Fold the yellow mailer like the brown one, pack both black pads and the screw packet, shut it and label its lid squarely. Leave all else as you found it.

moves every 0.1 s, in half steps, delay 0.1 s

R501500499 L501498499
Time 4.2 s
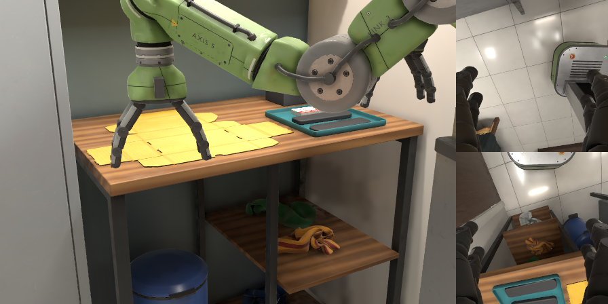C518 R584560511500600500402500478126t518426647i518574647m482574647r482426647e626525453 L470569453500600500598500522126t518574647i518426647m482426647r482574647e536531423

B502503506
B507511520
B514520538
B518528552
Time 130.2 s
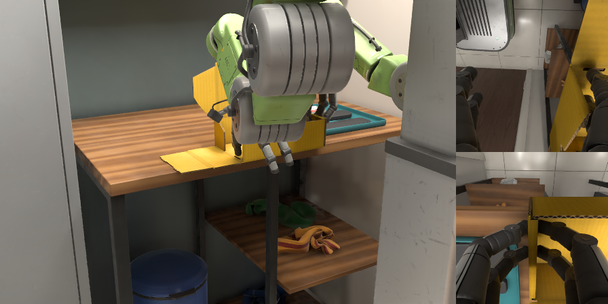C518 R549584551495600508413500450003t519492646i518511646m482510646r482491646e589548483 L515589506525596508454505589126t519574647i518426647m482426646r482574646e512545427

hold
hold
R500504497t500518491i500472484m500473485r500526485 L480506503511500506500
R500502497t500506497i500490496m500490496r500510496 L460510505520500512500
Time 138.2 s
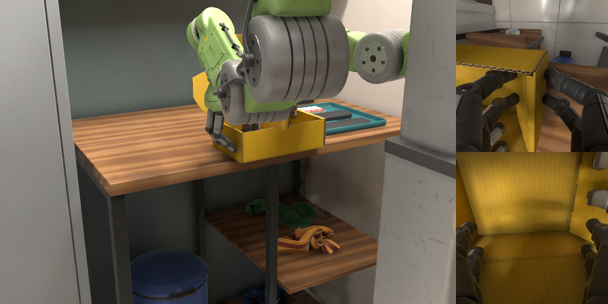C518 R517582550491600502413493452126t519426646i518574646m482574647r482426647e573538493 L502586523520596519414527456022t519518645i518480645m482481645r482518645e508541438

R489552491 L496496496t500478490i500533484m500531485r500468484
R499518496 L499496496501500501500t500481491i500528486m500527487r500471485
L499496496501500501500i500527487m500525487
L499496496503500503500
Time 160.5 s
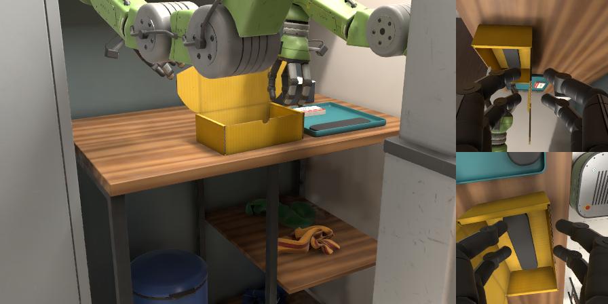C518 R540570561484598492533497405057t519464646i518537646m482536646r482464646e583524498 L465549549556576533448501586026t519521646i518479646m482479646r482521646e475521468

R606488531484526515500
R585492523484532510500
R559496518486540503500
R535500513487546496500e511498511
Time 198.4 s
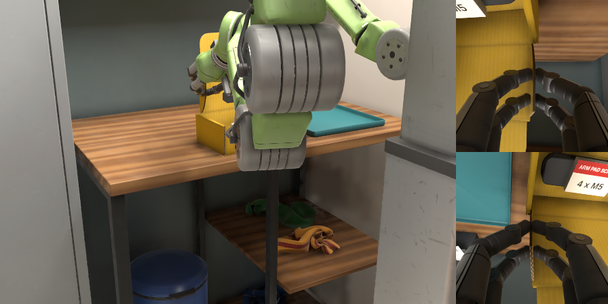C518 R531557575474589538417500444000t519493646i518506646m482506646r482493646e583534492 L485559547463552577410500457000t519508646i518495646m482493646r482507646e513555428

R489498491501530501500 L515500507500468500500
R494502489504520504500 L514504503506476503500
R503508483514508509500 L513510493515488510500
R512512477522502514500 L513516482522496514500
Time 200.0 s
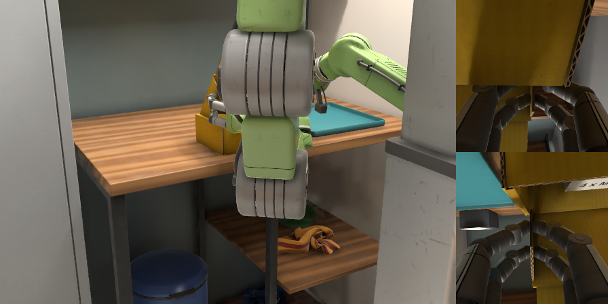C518 R535567564458545579411495456000t519493646i518506646m482506646r482493646e606557455 L492569540443493582418505443000t519508646i518494646m482494646r482507646e513567414

hold
Rt500507497i500491496m500491496r500510496 Lt500480489i500525486m500526484r500473484
Rt501500500i500499500m500499500r500501500 Lt500476485i500531480m500532479r500467478
Rt500499500i500501500m500501500r500499500 Lt500475485i500532480m500532478
R500500500t500499500i500501500m500502500r500499500 Li500532479
Rt500499499i500502499r500499499 Lt500476485
Rt500498500i500503500m500503500r500498500
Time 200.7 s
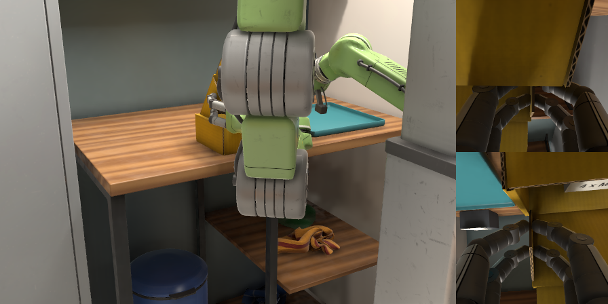C518 R535567564458545579411495456002t519490646i518508646m482509646r482490646e606557455 L492569540442493582418505443000t519507646i518494646m482494646r482507646e513567414

Rt500495500i500506500m500505500r500495500
Rt500495500i500506500m500505500r500495500
Rt500495500i500504500
Rm500502500
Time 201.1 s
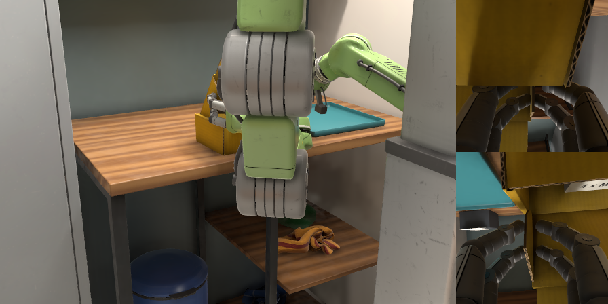C518 R535567564458545579411495456015t519483647i518514646m482514646r482486646e606557455 L492569540442493582418505443000t519507646i518494646m482494646r482507646e513567414

R507492487499502501500t500493499i500506500m500507500r500494500
R519480468499504501500t500490500i500512500m500512500r500489500
R533468459491508503500t500492500i500512500m500511500r500489500
R543458472482512507500
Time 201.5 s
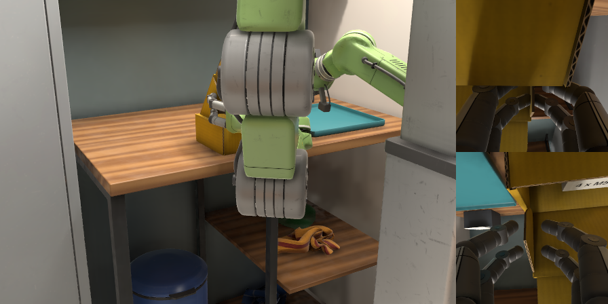C518 R540562558461548578409491460036t519473646i518525646m482525646r482475646e609555452 L492569540443493582418505443000t519507646i518494646m482494646r482506646e513567414

R548454495470520510500
R549456516460526511500
R549458530456530512500m500501500
R551456537457534511500
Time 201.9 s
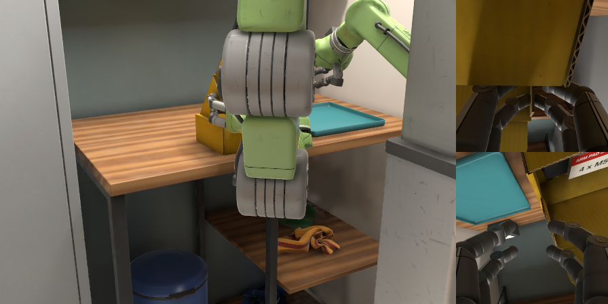C518 R549555561469564570405476480039t519473646i518527646m482526646r482473646e604549457 L492569540443493582418505443000t519507645i518494646m482494646r482506646e513567414

R541454539457536511500e454460590
R521456538456536509500e448462610
R488458545456534509500e441454622
R454460550456532509500e437434624 Le500498500
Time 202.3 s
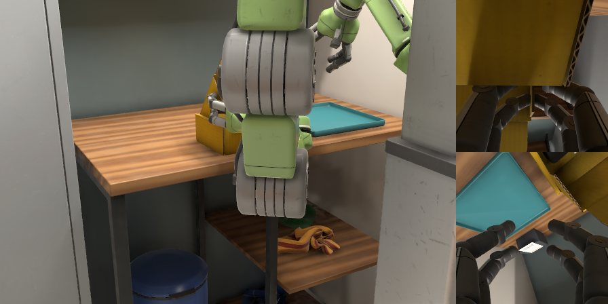C518 R553546570478582553407466514039t519473646i518527646m482527646r482473646e593540480 L492569540442494582418504443000t519507645i518494646m482494646r482506646e513567414

R430462552456532509500e435412617 Le500504500
R422462549459530509500
R422464535459530509500
R422472506457532511500
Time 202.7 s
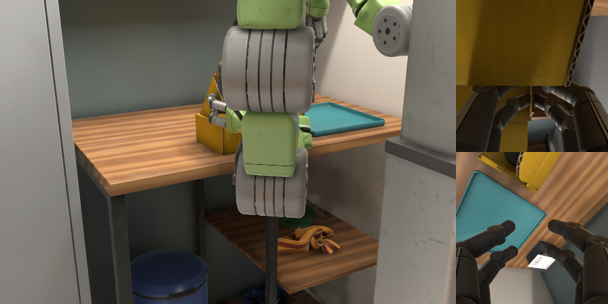C518 R538539580482594528416470546039t519473646i518527646m482527646r482473646e580518503 L492569540442494582418505443000t519507645i518494646m482494646r482506646e513567414

R425480478459534512500
R428488453459534512500
R433492437457532511500e473462512 Li500532480r500467477
R433494431457532511500e473478512 Le500502503
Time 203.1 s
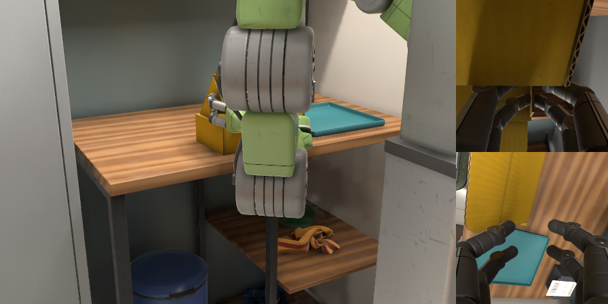C518 R521536571478597502433483573039t519473646i518527646m482527646r482473646e573504508 L492569540443493582418505443000t519507645i518494646m482494646r482506646e513567414

R430496431459532507500e470486510
R426498430465526504500e466494505
R429502433472518503500e465506501
R437506441483510500500e470510493
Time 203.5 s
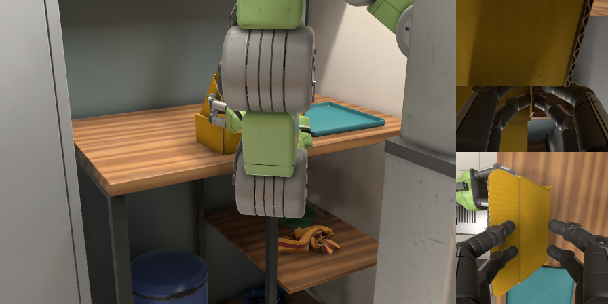C518 R505536556473594481449502586039t519473646i518527646m482527646r482473646e566502509 L492569540442493582418505443000t519507645i518494646m482494646r482506646e513567414

R452504457e476508490
R476502479499502501500e487508496 Le500496500
Re494508503
L501500499
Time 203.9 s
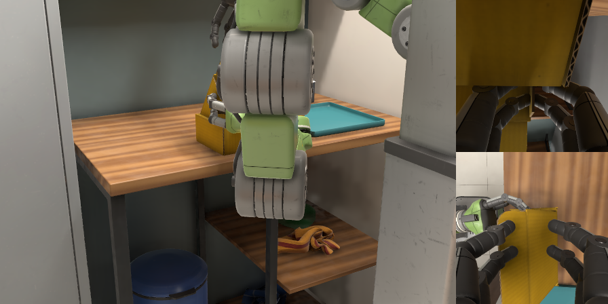C518 R498536550472594479451505587039t519473646i518527646m482527646r482473646e563504507 L492569540443493582418505443000t519507645i518494646m482494646r482506645e513567414

hold
R501498499
R506504492
R514516480499498499500
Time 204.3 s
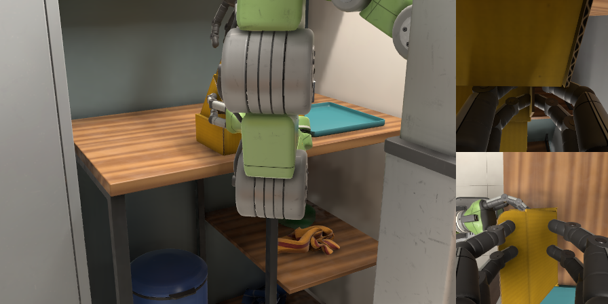C518 R499537550472594479451505587039t519473646i518527646m482527646r482473646e563505507 L492569540443493582418505443000t519507645i518494646m482494646r482506645e513568413

R519526473
R517536472
R513544479r500498501
R507548490
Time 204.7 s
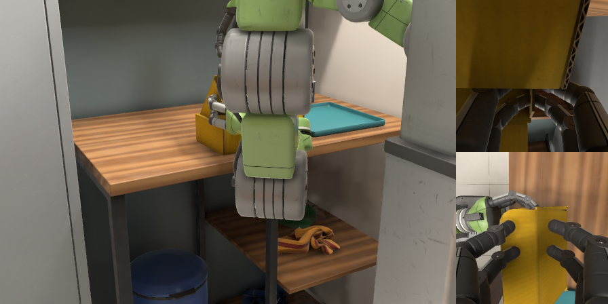C518 R502544545473594479450505587039t519473646i518527646m482527646r482477645e566510502 L492570540443493582418504443000t519507646i518494646m482494645r482506645e513568413

R500550500501500501500r500495502 L500494500501500499500
R496548507506500503500r500495502
R496536507r500497502 L500494500
R500520503503498503500r500498502
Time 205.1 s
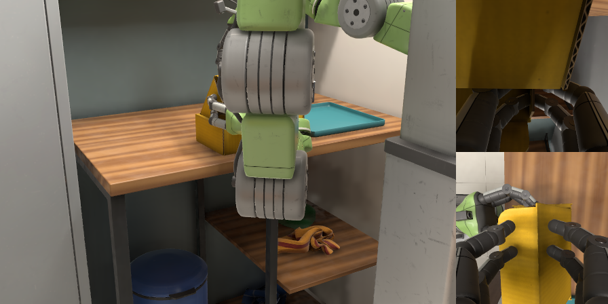C518 R502552546472594481450503587039t519473646i518527646m482527646r482472646e567517502 L492569540443493582418505443000t519507646i518494646m482494645r482506645e513568413

hold
R501504499501500501500r500500501
hold
Rr500502500
Rr500503500
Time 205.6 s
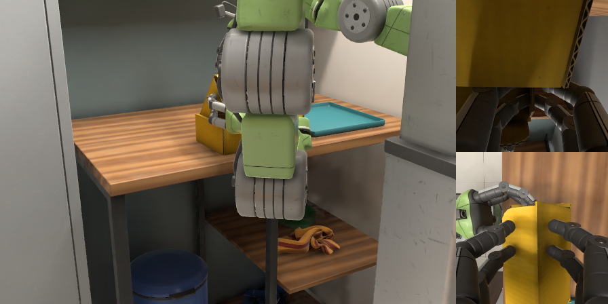C518 R502553546472594481450502587039t519473646i518527646m482527646r482470647e567518502 L492569540443493582418505443000t519507646i518494646m482494645r482506645e513568413

Rr500504500 L501496499
hold
Rr500504499
Rr500504499
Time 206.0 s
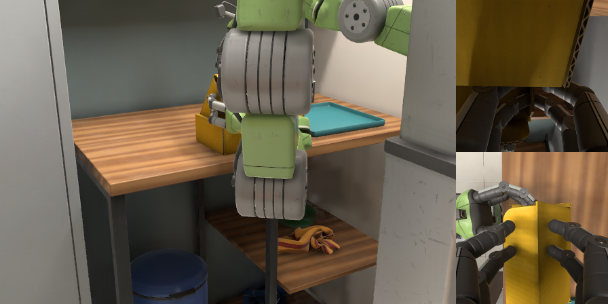C518 R502553546472594481450502587039t519473646i518527646m482527646r482471647e567518502 L492569540443493582418505443000t519507646i518494646m482494645r482506645e513568413

Rr500505499
Lt500481490i500525486m500525486r500474485
Lt500493497i500509496m500509496r500491496
Lt500501500i500499500m500499500r500501500
Rr500505499 Lt500501500
Lt500501499i500499499m500499499r500501499
Rm500499501r500506500 Lt500501499i500498499m500498499r500501499
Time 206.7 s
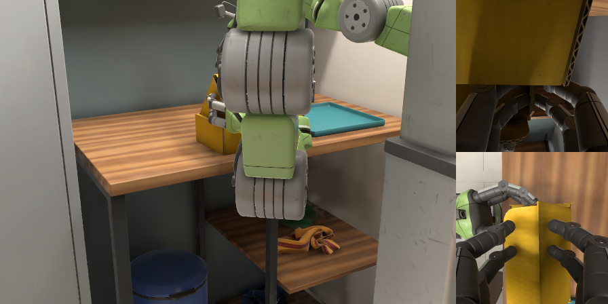C518 R502553546472594481450502587039t519473646i518527646m482528646r482472647e567518502 L492569540443493582418505443001t519510646i518493646m482492646r482509646e513568413

Rm500498501 Lt500505500i500493500m500494500r500505500
Lt500506500i500492501m500494501r500507500
Rr500506499 Lt500506500m500495501r500506501
Lr500503501
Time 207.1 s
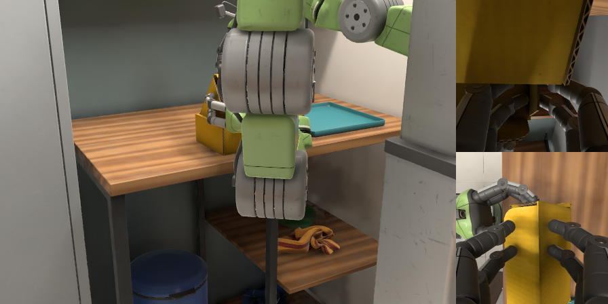C518 R502553546472594481450502587039t519473646i518527646m482528647r482472647e567518502 L492569540443493582418505443014t519516646i518486646m482486646r482514646e513568413

Rr500507498 L503500494t500503500i500496500m500495500r500504500
Rm500498499 L516502473499502501500t500507500i500491500m500490500r500508500
L527502451496504501500t500512500i500486500m500486500r500513500
Rr500508498 L526502435484510501500t500516500i500483500m500483500r500517500
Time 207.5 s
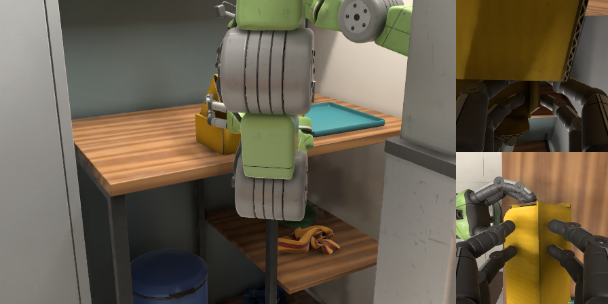C518 R502553546471594481450502587039t519473646i518527646m482527647r482471647e567518502 L494569536444494582417504444027t519523646i518479647m482479646r482521646e512567408

L515500429473516504500t500511500i500487500
Rr500508498 L499498431463522505500
Rr500508498 L489496435457528508500m500497500
L488492442460530508500
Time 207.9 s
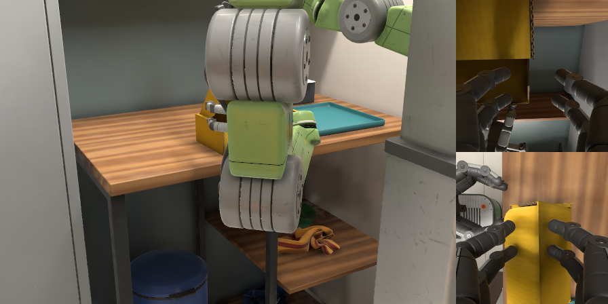C518 R502553546472594481450502587039t519473646i518527646m482528647r482472647e567518502 L496570522455512589411490456055t519536646i518465647m482465646r482535646e509559388

L488492448465528507500
L489494455467526507500e549448452
Rm500497500 L489496463473526507500e555476474
L490496470474524505500e558492491
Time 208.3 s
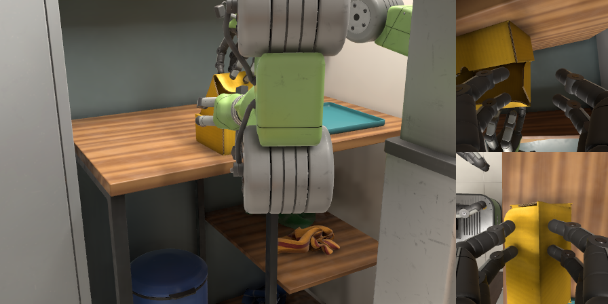C518 R502553546472594481450502587039t519473646i518527646m482528647r482473646e567518502 L493569511472534590405477479055t519536646i518464647m482464646r482536646e518548377

L492498477473526507500e554502515
L489498497467532507500e539522557
L486498520463538508500e509540598
Rr500507499 L483500539460540508500e472536626
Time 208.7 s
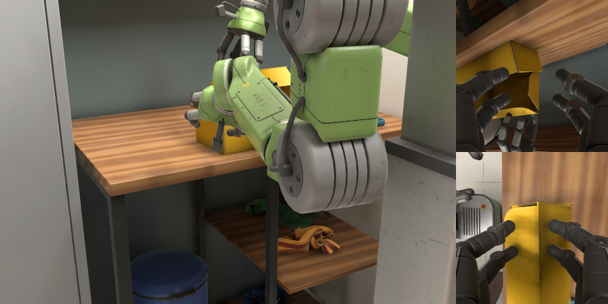C518 R502553546471594481450502587039t519473646i518527646m482528647r482473646e567518502 L491569508488552585405470505056t519536646i518464647m482464646r482536646e526552388

Rm500496499 L478502552460540508500e445520638
L475500558462542507500
Rr500507499 L475502555462544504500
L477502554465544504500
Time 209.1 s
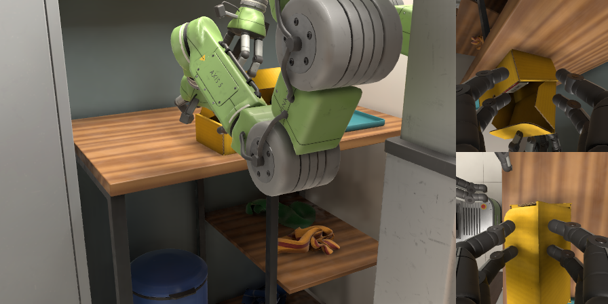C518 R502553546472594481450502587039t519473646i518527646m482527647r482473646e567518502 L486570519509573567414472542056t519536646i518464647m482464646r482536646e513553418

L477500554466544502500
L475502555467546501500
L478504555470546498500
L484510549475538497500
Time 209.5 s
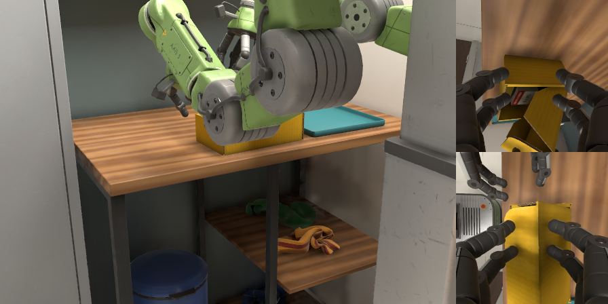C518 R502553546471594481450502587039t519473646i518527646m482527647r482473647e567518502 L482571531527587541435485574056t519536646i518464647m482464646r482536646e498542445

L494512540482528498500
L505516526490516498500
L511516514497508500500
Rm500498500 L507510504
